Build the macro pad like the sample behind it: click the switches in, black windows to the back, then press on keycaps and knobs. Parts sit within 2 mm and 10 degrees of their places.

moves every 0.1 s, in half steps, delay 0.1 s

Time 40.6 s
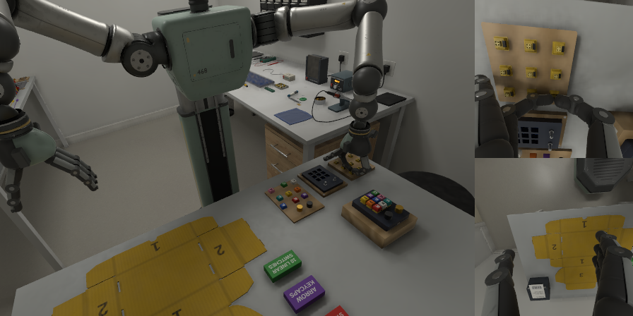C535 R395585357500600500589500546126t500425645i523574647m500574647r477574647e362494423 L584647429500600500547500412000t500510629i523401633m500492630r477401633e603535488

L500486502i500502502r500502502
L500476502t500497498i500502502r500502502
L496468501t500496498i500503502m500507497r500503502
L481468497t500496497i500503502m500507496r500503502
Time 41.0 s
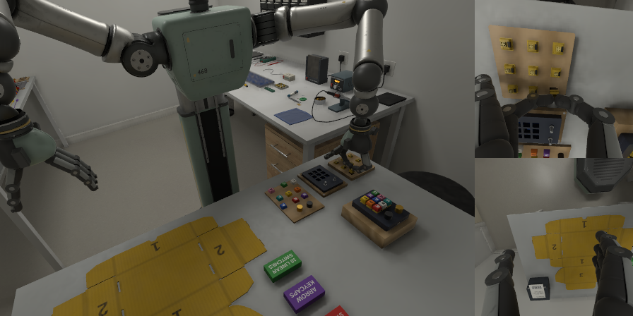C535 R395585357500600500589500546126t500425645i523574647m500574647r477574647e362494423 L584643429500600500547500412000t500510629i523405635m500493630r477405635e604532490

L461472493t500495497i500503502m500508496r500503502
L436478485t500494497i500501501m500509495r500501501
L415484480e475488449
L404494479t500493496i500500499m500510494r500500499
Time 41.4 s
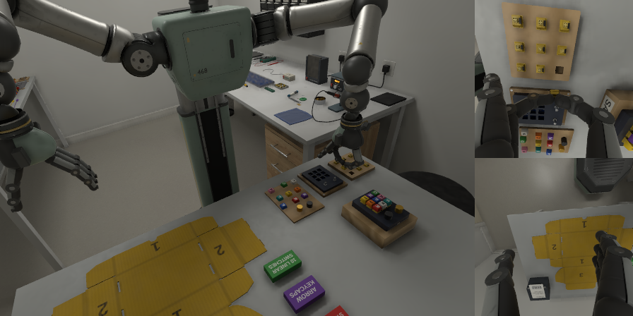C535 R395585357500600499589500546126t500425645i523574647m500574647r477574647e362494423 L574638426500600500547500412000t500510629i523410640m500493631r477410640e602531487

L406498480
L426506485i500502501r500502501
L452508489i500507504r500507504
L476516496
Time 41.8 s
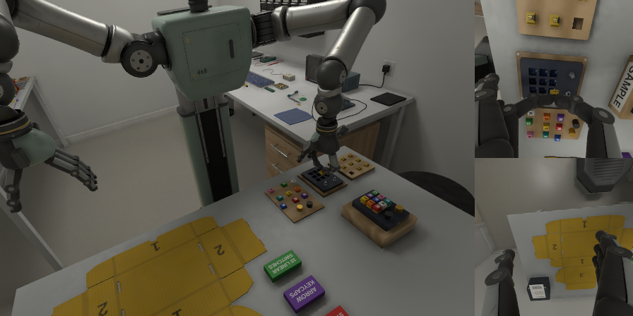C535 R394585357500600500589500546126t500425645i523574647m500574647r477574647e362494423 L556639422500600500547500412000t500510629i523411640m500493631r477411640e596530475

L494518500
L500516502i500504502r500504502
L501508504
hold
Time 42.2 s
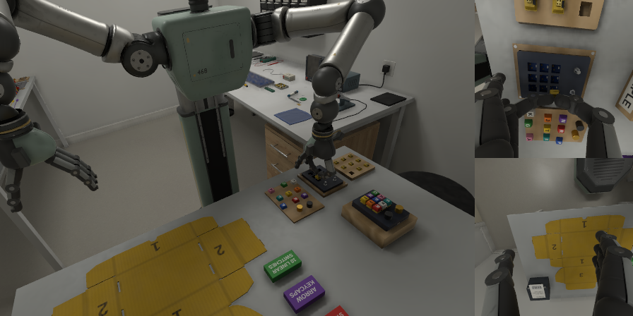C535 R395585357500600500589500546126t500425645i523574647m500574647r477574647e362494423 L554642422500600500547500412000t500510629i523419644m500493631r477419644e594533472

L500500502i500503501r500503501
hold
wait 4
L503498503
hold
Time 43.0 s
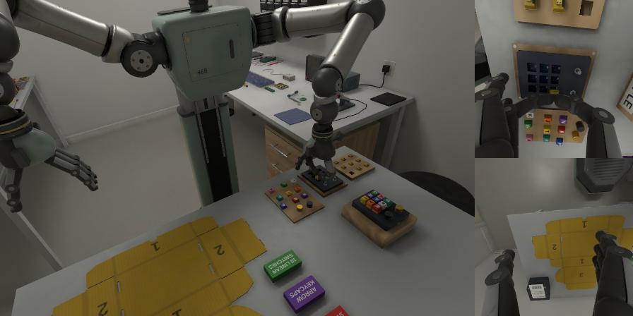C535 R395585357500600500589500546126t500425645i523574647m500574647r477574647e362494423 L554643422500600500547500412000t500510629i523422645m500493631r477422645e594533472

hold
hold
L500504502500502500500
L501508504
L501510504
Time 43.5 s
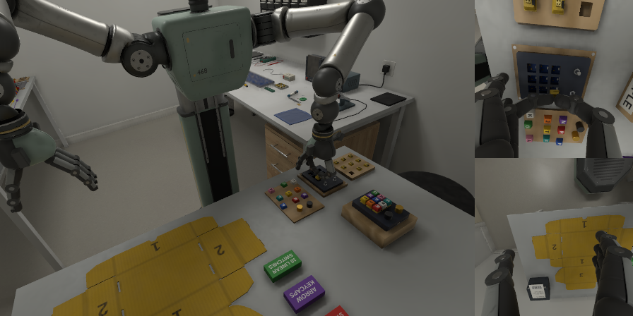C535 R395585357500600500589500546126t500425645i523574647m500574647r477574647e362494423 L555643422500600500546500411000t500510629i523422645m500493631r477422645e594534472

L500510502
L500506502
hold
hold
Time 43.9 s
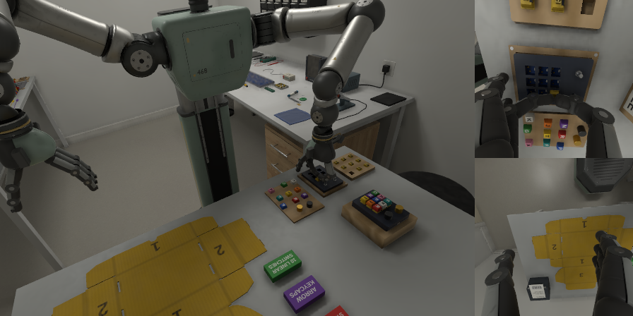C535 R395585357500600500589500546126t500425645i523574647m500574647r477574647e362494423 L555645422500600500546500411000t500510629i523422645m500493631r477422645e594535472

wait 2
Lt500497498m500505497
Lt500501500m500501500
Lm500499500
Lt500501500
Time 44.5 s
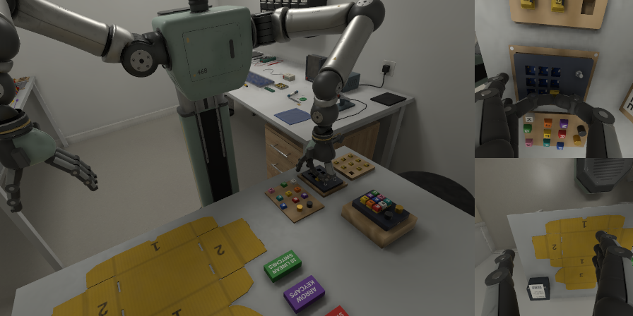C535 R395585357500600500589500546126t500425645i523574647m500574647r477574647e362494423 L555645422500600500546500411000t500510629i523422645m500492631r477422645e594535472

Lt500502500m500498500
Lm500498500
L500494502t500503500
L500484502
L509478510t500501500i500493497r500493497
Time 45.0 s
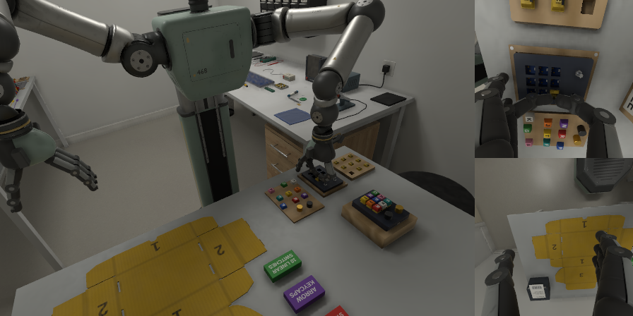C535 R395585357500600500589500546126t500425645i523574647m500574647r477574647e362494423 L555644422500600500546500411004t500512629i523422645m500491631r477422645e594535472

L520482524t500499500i500485491r500485491e512482522
L537488542t500499500i500484491r500484491
L556492560i500487491r500487491
L567498572i500490492r500490492
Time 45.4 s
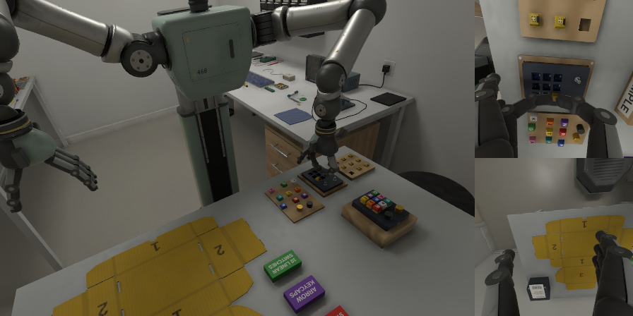C535 R394585357500600500589500546126t500425645i523574647m500574647r477574647e362494423 L559641426500600500546500411004t500512629i523409638m500490631r477409638e597531477

L568504576i500495496r500495496e539514589
L560508566i500494494r500494494e530526579
L546514550i500494495r500494495
L526516529
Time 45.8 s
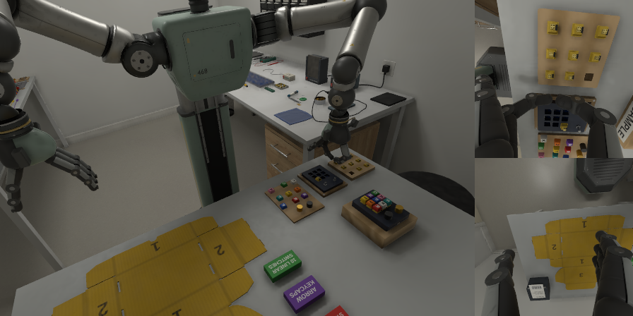C535 R395585357500600499589500546126t500425645i523574647m500574647r477574647e362494423 L574642442499600500546500411004t500512629i523401633m500490631r477401633e607535499

L512514514
L503508503r500498498
Li500499499
hold
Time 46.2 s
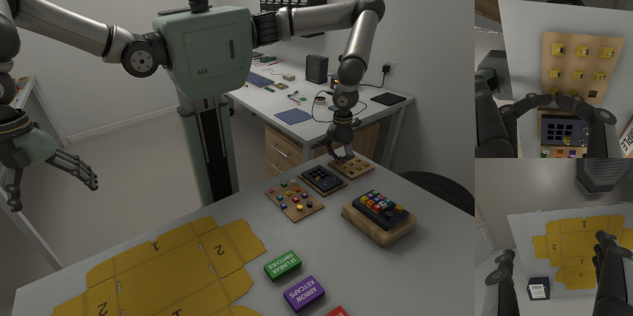C535 R395585357500600500589500546126t500425645i523574647m500574647r477574647e362494423 L576645444500600500546500411004t500512629i523398630m500490631r477398630e607536501

Lr500498498
hold
L498504500500498500500r500497497
L498512500
L498514500i500498498
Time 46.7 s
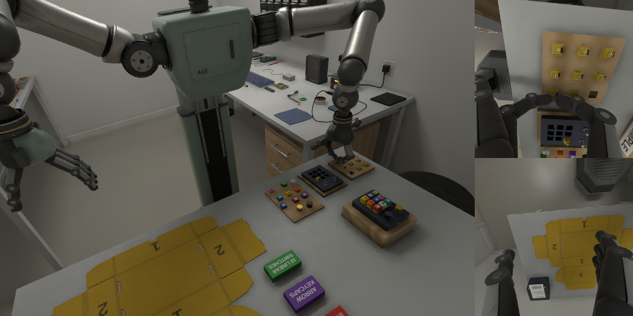C535 R395585357500600499589500546126t500425645i523574647m500574647r477574647e362494423 L576645444500600500547500412004t500512629i523399630m500490631r477399631e607536500

L499508502
hold
hold
Lm500503500r500498498
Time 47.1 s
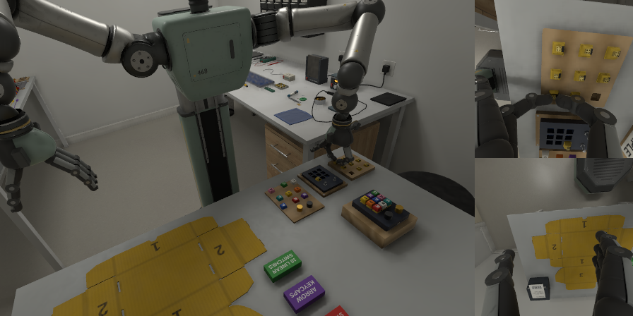C535 R395585357500600500589500546126t500425645i523574647m500574647r477574647e362494423 L576647444500600500547500412003t500512629i523399631m500492631r477400632e607537500

Li500498498m500505500
Lm500501500
Lt500497498i500499499m500503498r500498498
Lt500496498i500501501m500504497r500501500
Li500502502r500501501
L500496502i500503502r500501501
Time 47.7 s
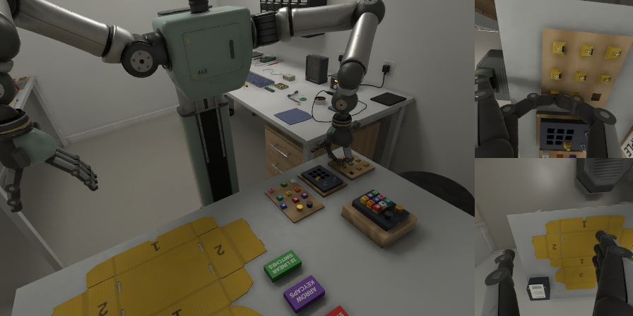C535 R395585357500600500589500546126t500425645i523574647m500574647r477574647e362494423 L576647444500600500547500412000t500511628i523401632m500493630r477403634e607537500

L500488502i500503502m500504498
L500480502t500497499r500501500
L500472502i500506504m500505497r500502501
L491468496t500496498i500507505m500506497r500503502
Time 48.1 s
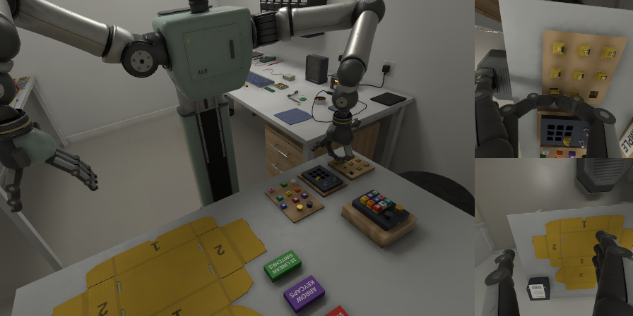C535 R395585357500600500589500546126t500425645i523574647m500574647r477574647e362494423 L576644444500600500547500412000t500511629i523404634m500493630r477404635e607536500

L476468487t500495497i500507504m500507496r500507504
L455476478i500507504m500508496r500507504
L434482465t500494496i500507504m500509495r500507504
L420490458i500506503r500506504e469490415
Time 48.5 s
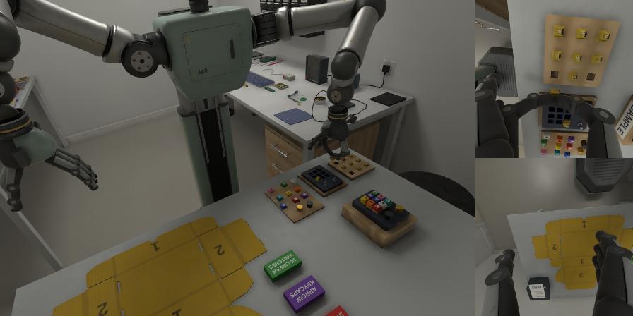C535 R395585357500600499589500546126t500425645i523574647m500574647r477574647e362494423 L567638439500600500547500412000t500511629i523414641m500493630r477412639e605533493

L415496455i500506503r500506503
L427502463i500505503r500506503
L444508473i500504502r500506503
L468514485
